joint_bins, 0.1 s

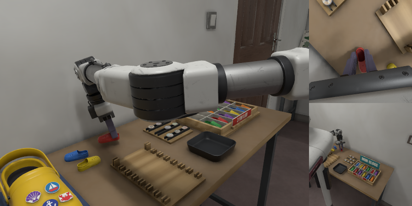R joints -38 86 91 74 -101 -90 101, 815 -33 48, -18 -17 -97, -68 74 0, 21. Torso joints 625. Base. Camera 403 514 385, 40 -85 -33, -91 -41 -3

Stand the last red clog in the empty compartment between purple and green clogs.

128 128 124 129 129 125 124 0 134 128 128 128
